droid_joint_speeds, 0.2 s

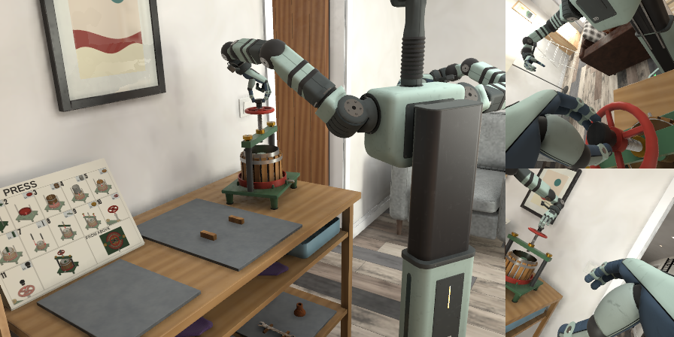R joints 146 92 54 105 40 -51 -82, 427 -297 353, 6 66 -74, 59 58 56, 60, tips 13 3 105, 20 76 105, 5 76 105, -8 34 55. L joints 140 30 15 57 2 -102 -116, 504 311 380, 0 1 -100, 36 93 0, 25, tips 11 -18 104, 20 -55 105, 5 -56 105, -8 -36 47. Torso joints 822. Base. Camera -1069 942 643, 89 -34 -30, -37 -93 -5

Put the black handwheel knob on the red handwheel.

[0.00, 0.00, 0.00, 0.00, 0.00, 0.00, 0.00, 0.25, 0.000, 0.000, 0.000, 0.000, 0.000, 0.000, 0.000, 0.000, 0.000, 0.000, 0.000, 0.000, -0.03, -0.02, 0.01, -0.06, -0.06, -0.07, -0.05, 0.69, -0.003, 0.034, 0.006, -0.001, -0.016, 0.003, 0.000, -0.025, 0.005, 0.000, 0.000, 0.000, 0.000, 0.000, 0.000, 0.00]
